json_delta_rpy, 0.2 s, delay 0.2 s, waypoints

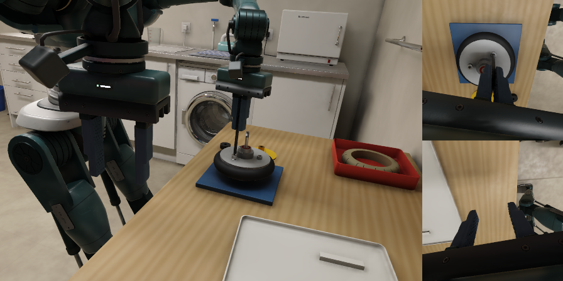R 316 -431 193, -1 -1 -100, -100 0 1, 49. L 431 -93 152, -1 -1 -100, -93 37 0, 5. Base. Camera 477 -728 371, -15 91 -38, 98 19 6

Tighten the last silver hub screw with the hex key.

{"right": {"position": {"x": 0.0, "y": 0.2, "z": 0.0}, "rotation": {"roll": -0.1, "pitch": -0.2, "yaw": 0.1}}, "left": {"position": {"x": -0.4, "y": 0.0, "z": -6.6}, "rotation": {"roll": -0.1, "pitch": 0.0, "yaw": -0.8}, "grip": 0.00}}
